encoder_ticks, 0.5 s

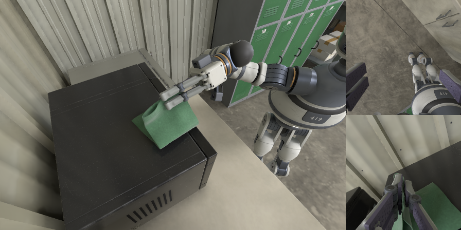R joints 156 79 74 106 -139 -83 80, 421 -556 362, 74 -65 -17, -64 -61 -47, 2. L joints 169 29 46 79 -35 -104 32, 338 221 272, 0 0 -100, 0 -100 0, 120. Torso joints 437. Camera 702 -455 662, -60 -20 -77, -28 96 -3
3822,2946,2896,3250,467,1104,2963,2,3973,2378,2569,2944,1646,860,2417,120,437

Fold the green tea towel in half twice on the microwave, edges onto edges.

3777,2989,2970,3263,465,1106,3051,0,3979,2378,2570,2944,1646,858,2419,120,436
